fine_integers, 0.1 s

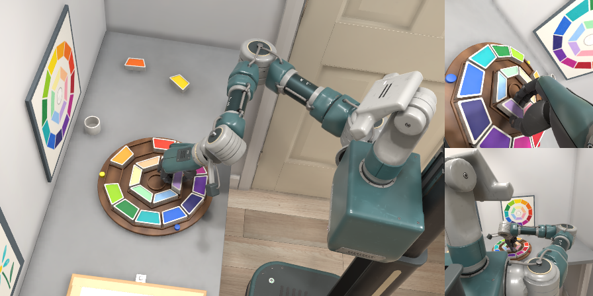R 487 -34 44, 2 -20 -98, 99 13 0, 20, tips 15 28 124, 24 63 125, 7 63 126, -10 43 56, -22 42 51. Base. Camera 359 693 1181, 2 -60 -80, -98 -19 11
48730,-3387,4400,19692,22421,-2058,1975,1453,2800,12414,2373,6299,12522,668,6250,12583,-988,4309,5609,-2173,4154,5065,0,0,0

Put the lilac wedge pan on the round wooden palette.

48737,-3437,3655,19686,22425,-2056,506,1530,4491,11919,2259,5545,12236,551,5312,12186,-999,4333,5600,-2135,4154,5060,17,18,0
